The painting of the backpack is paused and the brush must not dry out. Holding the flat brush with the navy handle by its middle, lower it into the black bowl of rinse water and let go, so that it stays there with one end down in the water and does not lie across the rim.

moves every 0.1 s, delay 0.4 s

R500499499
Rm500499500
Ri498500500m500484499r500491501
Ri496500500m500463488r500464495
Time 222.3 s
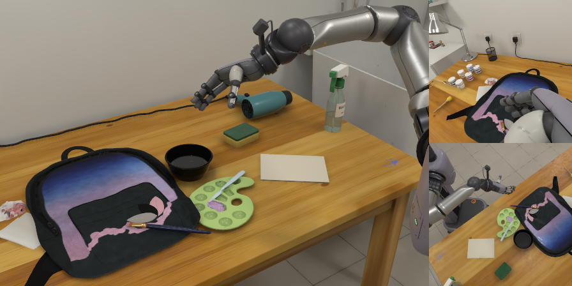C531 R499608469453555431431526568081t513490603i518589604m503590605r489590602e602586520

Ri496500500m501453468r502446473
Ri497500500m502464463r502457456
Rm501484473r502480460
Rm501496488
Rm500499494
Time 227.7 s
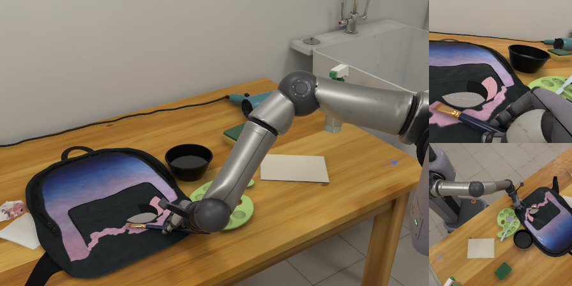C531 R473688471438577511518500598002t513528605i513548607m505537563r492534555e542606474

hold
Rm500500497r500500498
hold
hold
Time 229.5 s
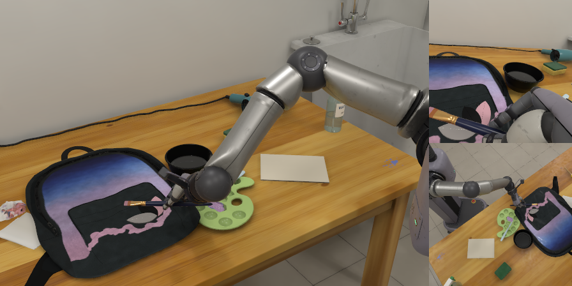C531 R474673476438578511518500598003t511526605i514545606m505538554r492536548e546596481

hold
R501498499
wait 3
R504496507500500498500
R508492518500500495500
R514487533500499492500
R518484545500499489500
R521482553500499486500
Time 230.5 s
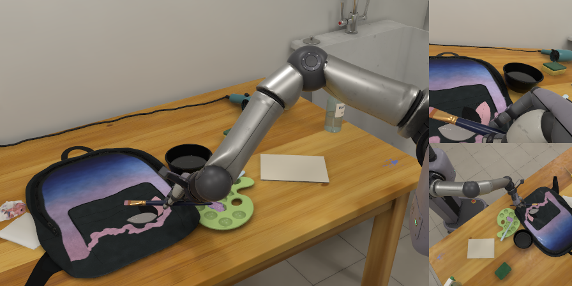C531 R474672476438578511518500598003t511526605i514545606m505538554r492536548e547595481

R523481557499499485500
R524482559499499484500
R524483561500498484500
R524485561500498484500
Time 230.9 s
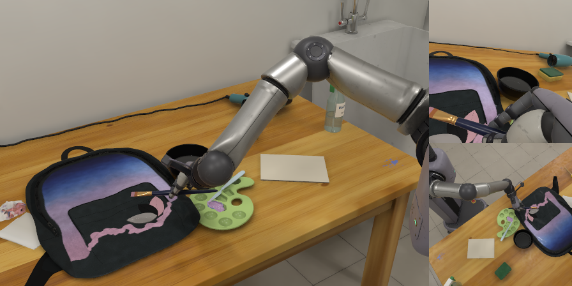C531 R478669487446583511517498599003t511526605i514545606m505538554r492536548e553590490

R524487561500498484500
R524489559500499484500
R522491554500499485500
R518493543500499488500
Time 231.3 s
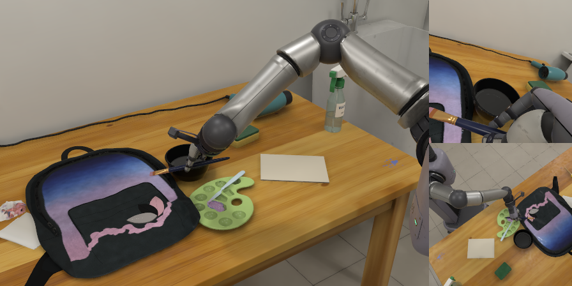C531 R487663507461592509514496599003t511526605i514545606m505538554r492536548e563586501

R513495531500499492500
R508496518
hold
hold
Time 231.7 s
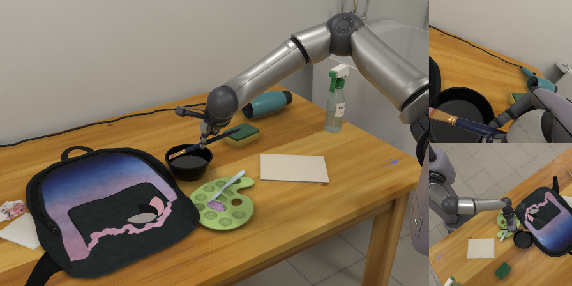C531 R495660526478597508512494599003t511526605i514545606m505538554r492536548e570586507

hold
R500499499
hold
R499504499
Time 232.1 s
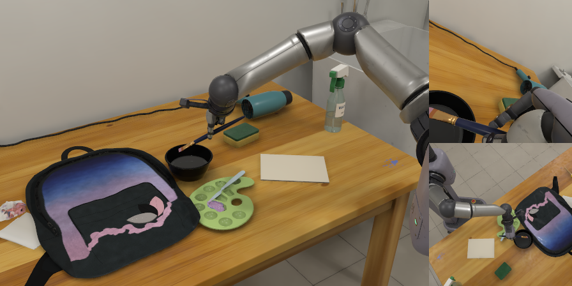C531 R497659532483598508511494599003t511526605i514545606m505538554r492536548e572587508

R498512499
R496522499
R495530499
R494532499
R495529499
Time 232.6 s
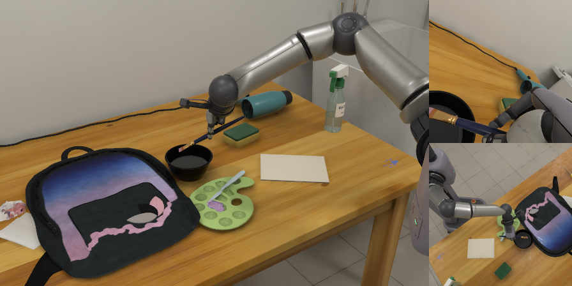C531 R497661533483598508511494599003t511526605i514545606m505538554r492536548e571587508

R496522499
R498517499
R499511499
R499507499
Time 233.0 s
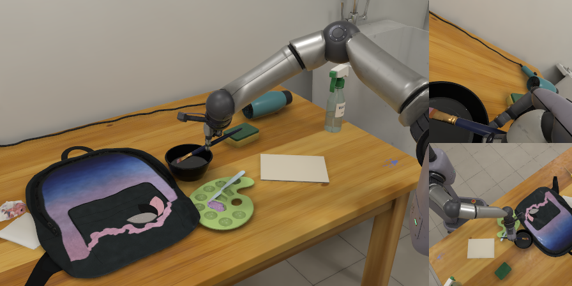C531 R495671533483598508511494599003t511526605i514545606m505538554r492536548e566592507

hold
R500500499
hold
hold
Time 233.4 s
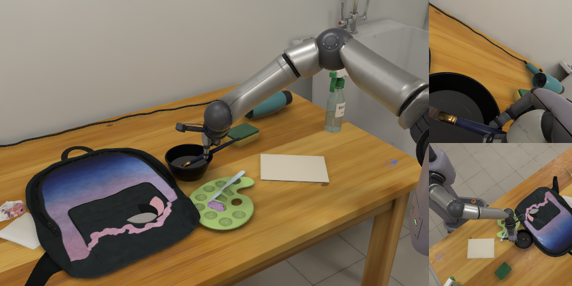C531 R494676533483598508511494599003t511526605i514545606m505538554r492536548e564595506

Rt502507499i501494499
Rt500499500i500501500
Rt500499500i500502500
Rt500498499i499503500
Rt500497499i499505500
